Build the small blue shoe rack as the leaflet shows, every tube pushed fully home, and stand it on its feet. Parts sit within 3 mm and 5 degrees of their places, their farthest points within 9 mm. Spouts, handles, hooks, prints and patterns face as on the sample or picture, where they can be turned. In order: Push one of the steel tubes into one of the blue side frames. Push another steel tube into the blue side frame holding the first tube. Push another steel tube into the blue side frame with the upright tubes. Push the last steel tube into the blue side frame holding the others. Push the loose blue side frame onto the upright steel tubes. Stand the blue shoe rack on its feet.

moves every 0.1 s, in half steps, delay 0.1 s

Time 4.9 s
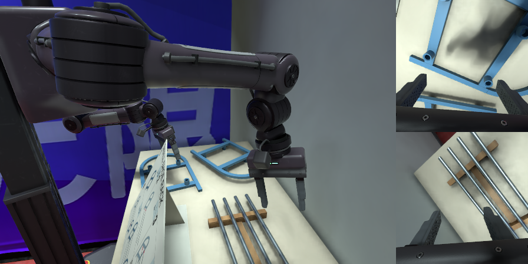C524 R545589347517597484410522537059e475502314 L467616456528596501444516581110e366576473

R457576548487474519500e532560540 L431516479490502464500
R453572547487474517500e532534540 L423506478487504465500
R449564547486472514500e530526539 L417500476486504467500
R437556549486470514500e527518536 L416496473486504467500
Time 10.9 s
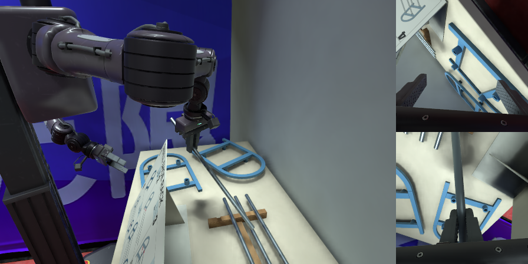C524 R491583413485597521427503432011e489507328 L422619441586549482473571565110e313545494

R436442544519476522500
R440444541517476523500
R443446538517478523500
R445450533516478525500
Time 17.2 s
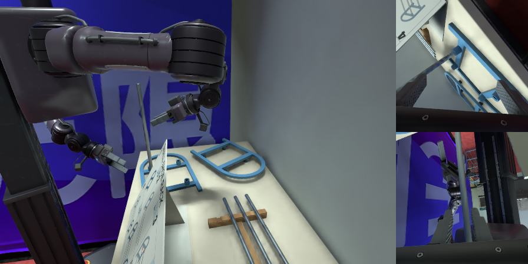C524 R462565429411543516481497402028e501505349 L422619442586549482473571565110e313545494

R528534506487528478500e489508468
R528536506485528477500
R530538501485528477500
R535540492485526477500
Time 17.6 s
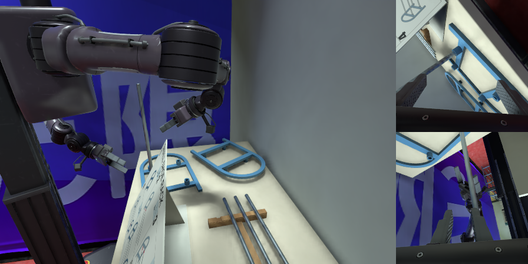C524 R469573430424559528460492409028e498506342 L422619441586549482473571565110e313545494

R537542480485524477500
R541546471483524477500
R543548459481524476500
R549550450479524475500
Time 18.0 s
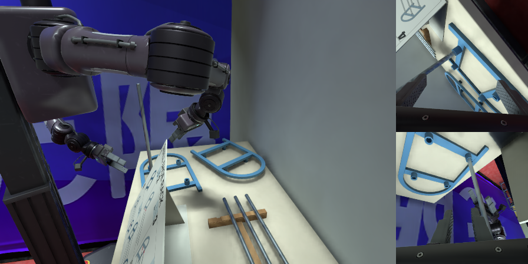C524 R478583426442574533442490419028e494506336 L422619441586549482473571565110e313545494

R552552441479522477500
R555554433479520477500
R556556425476520478500
R557554423476520478500
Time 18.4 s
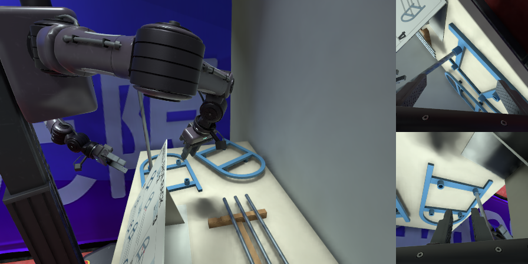C524 R490594414462588528427490432028e490506330 L422619441586549482473571565110e313545494

R556550425476520478500
R555548429474518477500
R550544435474518479500
R547538443474520479500e507502509
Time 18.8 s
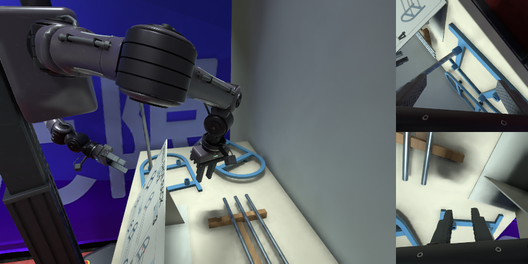C524 R503606397480597515416491446028e487507326 L422619441586549482473571565110e313545494

R545532449474520479500e511502515
R542526456474518479500e517504523
R537522463471518481500e524502533
R533516470470518482500
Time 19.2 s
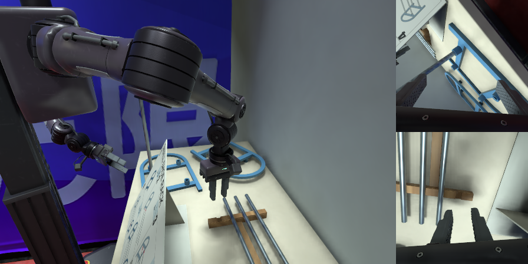C524 R513614385496600497408495460028e490508329 L422619441586549482473571565110e313545494

R531514473472518483500
R529516475472520483500
R526524478472518483500
R522534481476514485500
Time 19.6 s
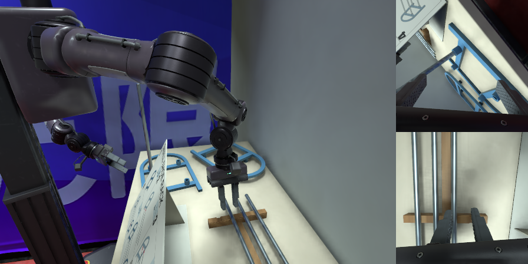C524 R521618379506597476403500475028e495510338 L422619441586549482473571565110e313545494

R515542489486508491500
R504544495
R498528499
R497508501500500500500
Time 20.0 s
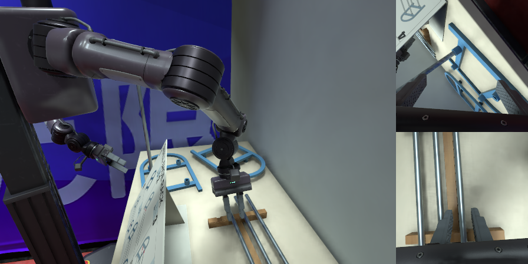C524 R525627376511593464402504481028e499515348 L422619442586549482473571565110e313545494

R497500501
hold
R497500501
R501512503
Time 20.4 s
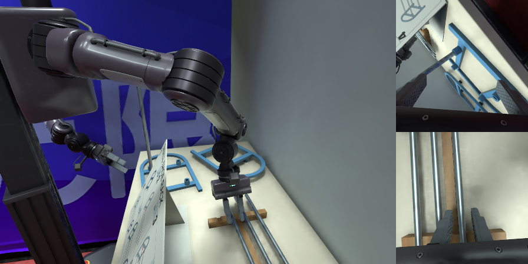C524 R525629376511593464402504481028e499516348 L422619441586549482473571565110e313545494

R502526505
R500532504500502500500
R499532502
R500528500
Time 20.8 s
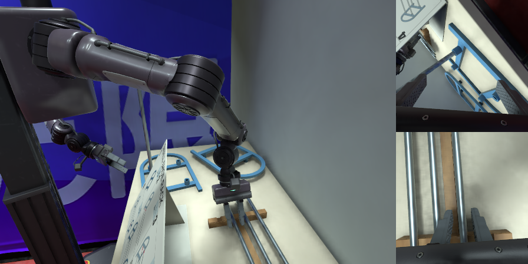C524 R525635377510593464402504482028e499519351 L422619441586549482473571565110e313545494

R500524500
R498512499
hold
hold
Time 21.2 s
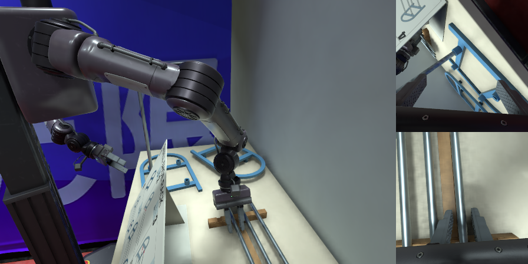C524 R525639377510593464402504482028e499522353 L422619441586549482473571565110e313545494

R498498499500500500472
hold
hold
hold
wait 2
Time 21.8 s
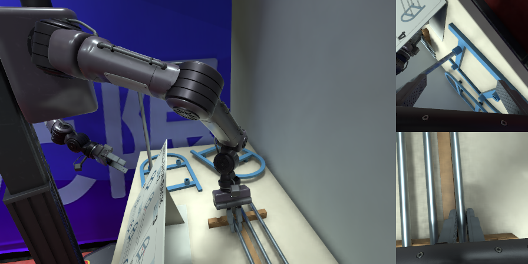C524 R525639377510593464402504482012e499522353 L422619441586549482473571565110e313545494

hold
hold
R497472501
R497444503502498501500e501466479
R493422512510494502500
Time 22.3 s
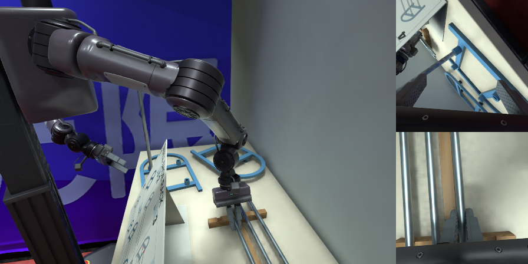C524 R525635377510593464402504482011e499521352 L422619441586549482473571565110e313545494

R485410522518490503500
R481408529525488503500
R478414535530486505500
R477420538531484508500
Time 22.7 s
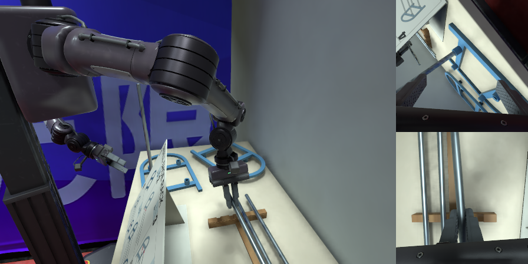C524 R522616382511597480403506475011e496510339 L422619441586549482473571565110e313545494

R474422541529484507500
R470424544529486507500
R465424549530486511500
R458424555531486514500
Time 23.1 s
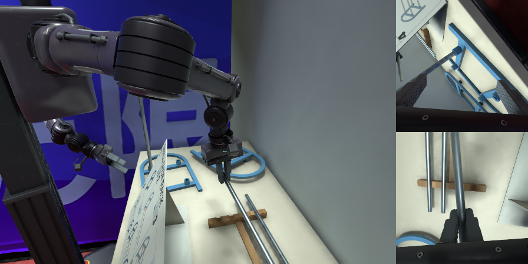C524 R517599391506600505407507465011e487505326 L422619441586549482473571565110e313545494

R455424558529486515500
R451426563528488517500
R449428566527488519500
R449432568526488521500
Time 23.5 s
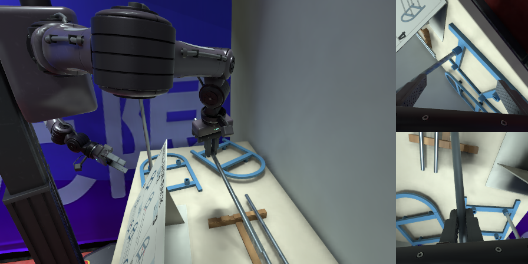C524 R507583405493596527410505457011e483502321 L422619441586549482473571565110e313545494

R449434568526488521500
R447438566526488521500
R451440563528488523500
R455446556528488523500
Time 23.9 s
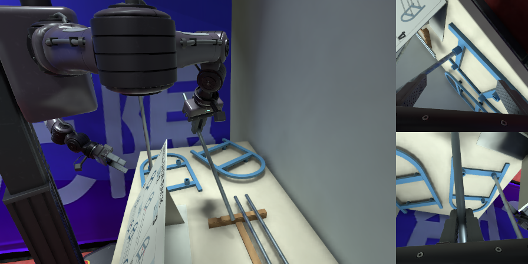C524 R496569419475586544414500450011e483501321 L422619441586549482473571565110e313545494

R461450552526490521500e502492505
R465456547527490519500
R469460542527488519500
R472468534526488521500
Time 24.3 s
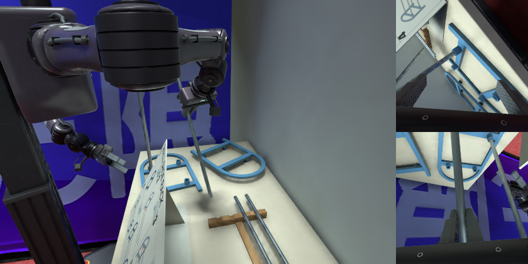C524 R488558430458570557419498442011e484500322 L422619441586549482473571565110e313545494

R475470531526490521500
R479476528528490521500
R479482526527490519500
R483494523524490515500
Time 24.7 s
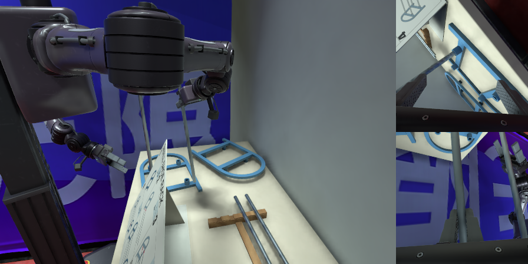C524 R483553437442549565424498435011e485502324 L422619441586549482473571565110e313545494

R487508518519492511500
R492522510
R495530502501500503500
R496520499
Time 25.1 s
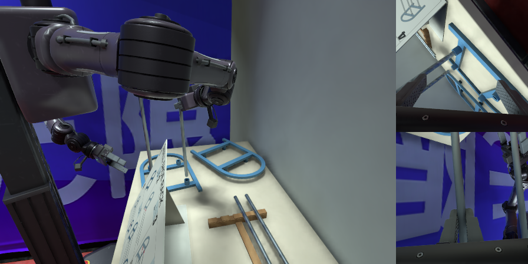C524 R481556441436537567427500431011e488505326 L422619441586549482473571565110e313545494

hold
hold
hold
R499506502
R501514503
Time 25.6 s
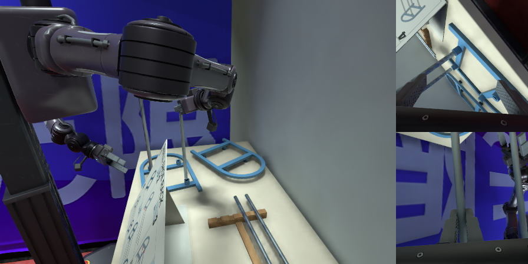C524 R481558441436537567427500431011e488505327 L422619441586549482473571565110e313545494

R501518503
R499520502501500498500
R498526499
R496528499
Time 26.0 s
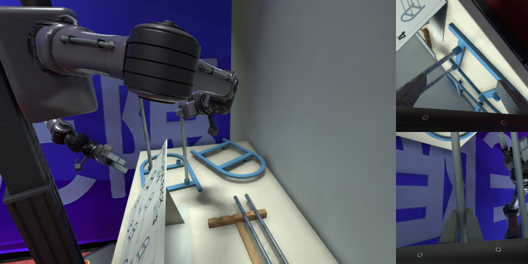C524 R482562441436537567427500431011e489506328 L422619441586549482473571565110e313545494

R498528499497500497500
R498530499
R501532498495502496500
hold
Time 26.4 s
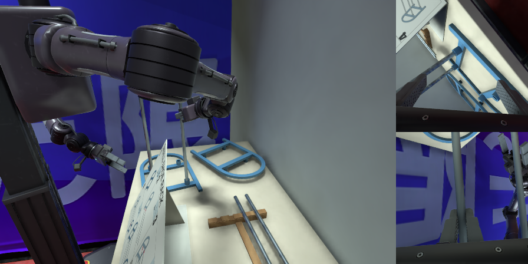C524 R481564441436537567428501431011e490507330 L422619441586548482473571565110e313545494

hold
R503518499496502499500
R498504499
R498494499498502499500
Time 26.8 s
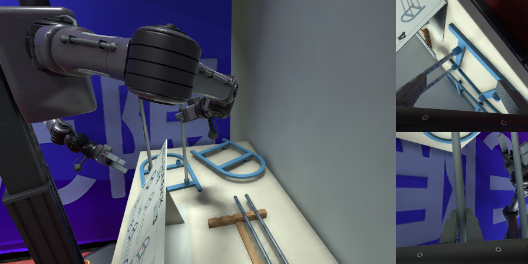C524 R481565441436537567428501431011e490507330 L422619441586549482473571565110e313545494

R499484497500502500500
R498482499
hold
hold
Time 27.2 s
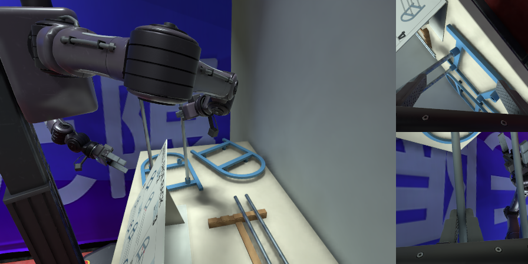C524 R482563441437538568427501432011e489507328 L422619441586549482473571565110e313545494

hold
hold
R496506499
R496512499501498503517
hold
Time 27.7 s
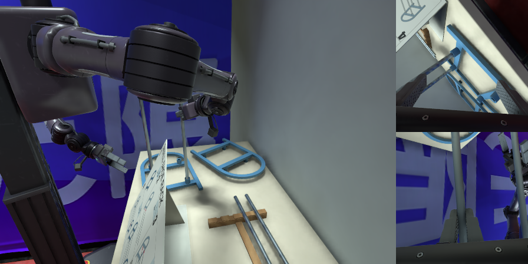C524 R482563441437538568427501432011e489507328 L422619441586549482473571565110e313545494

R497502501
hold
R498500499
hold
